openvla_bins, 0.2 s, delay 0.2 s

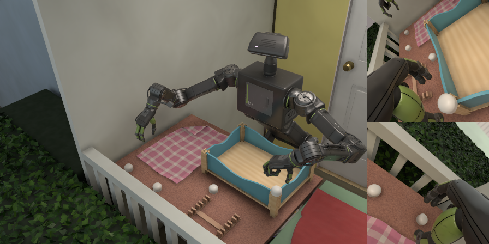R -171 63 1766, 5 82 57, -69 45 -57, 54, tips 16 15 124, 23 83 126, 6 85 125, -10 40 65, -22 39 59. L 382 220 1465, 4 81 59, 80 33 -50, 64, tips 15 -7 125, 24 -86 125, 6 -86 126, -10 -40 65, -21 -39 59. Base. Camera 1281, -6 -81 -58

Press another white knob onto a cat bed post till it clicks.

95 137 134 126 124 127 170 128 128 128 128 128 128 128 128 128 128 128 128 128 128 129 128 128 128 128 128 128 169 128 128 128 128 128 128 128 128 128 128 128 128 128 128 128 128 128 128
